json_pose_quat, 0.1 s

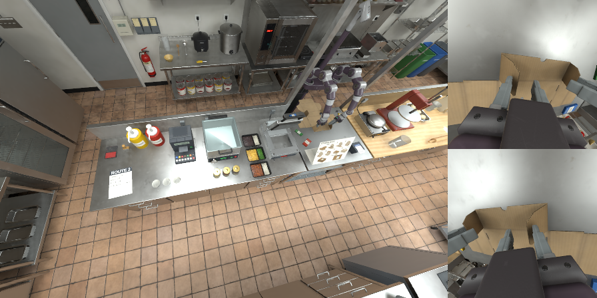R 522 -79 77, 0 34 -94, 0 -94 -34, 42. L 522 84 77, 1 -34 -94, 1 -94 34, 42. Base. Camera 1306 -1551 1540, -41 14 -90, 21 98 6
{"right": {"position": [0.522, -0.079, 0.077], "rotation": [0.172, -0.985, -0.001, -0.001], "gripper": 0.042}, "left": {"position": [0.522, 0.084, 0.077], "rotation": [0.173, 0.985, 0.003, 0.004], "gripper": 0.042}, "base": [0.000, 0.000, 0.000]}

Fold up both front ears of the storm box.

{"right": {"position": [0.522, -0.056, 0.060], "rotation": [0.201, -0.980, -0.004, -0.002]}, "left": {"position": [0.523, 0.061, 0.060], "rotation": [0.203, 0.979, 0.003, 0.003]}}
